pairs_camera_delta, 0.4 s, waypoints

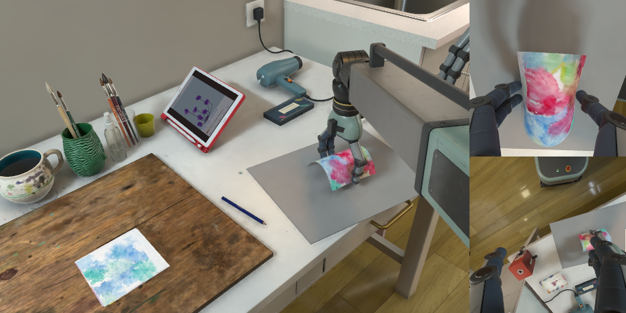R 458 -157 768, 7 80 60, -97 19 -14, 126, tips 0 -75 146, 12 74 147, -12 74 147. L 246 19 963, 7 80 59, 44 51 -74, 84, tips 0 53 146, 12 -48 146, -12 -48 146. Camera 645, -7 -80 -60

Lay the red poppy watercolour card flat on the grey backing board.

L: position x=+7 y=+11 z=+12 rotation rx=+0.1 ry=+0.1 rz=-0.1 grip=-2 thumb thumb_x=+0 thumb_y=-1 thumb_z=+0 index index_x=+0 index_y=+1 index_z=+0 middle middle_x=+0 middle_y=+1 middle_z=+0
